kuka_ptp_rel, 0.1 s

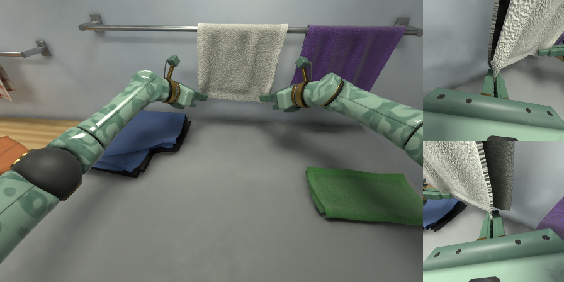R joints 100 21 -89 45 -63 32 -50, 826 -114 966, 68 60 -41, 67 -75 1, 3. L joints 86 13 -47 43 94 -49 -22, 827 92 961, 68 -61 -41, -67 -74 -1, 4. Torso joints 211. Base. Head 5 38. Camera 210 7 1256, 79 7 -62, 9 -100 0

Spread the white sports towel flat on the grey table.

R: GRIP(0.0)
L: GRIP(0.0)
